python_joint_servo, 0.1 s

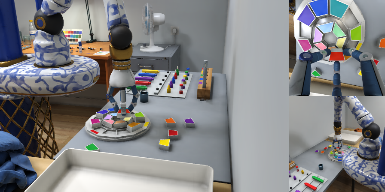R joints 6 37 -22 122 31 27 -41, 410 -158 859, 0 1 -100, 98 -19 0, 35, tips 0 -26 146, 22 13 146, -21 12 145. Torso joints 575. Base. Camera 717 -1038 1253, -24 91 -35, 97 25 -1
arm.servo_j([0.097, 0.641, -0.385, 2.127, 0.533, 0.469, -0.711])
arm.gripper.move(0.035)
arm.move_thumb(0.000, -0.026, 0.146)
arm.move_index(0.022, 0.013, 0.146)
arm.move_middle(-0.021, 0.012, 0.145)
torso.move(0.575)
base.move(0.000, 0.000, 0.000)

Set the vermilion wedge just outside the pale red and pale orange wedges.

arm.servo_j([0.178, 0.657, -0.428, 2.125, 0.583, 0.478, -0.653])
arm.gripper.move(0.020)
arm.move_thumb(0.000, -0.023, 0.145)
arm.move_index(0.019, 0.009, 0.145)
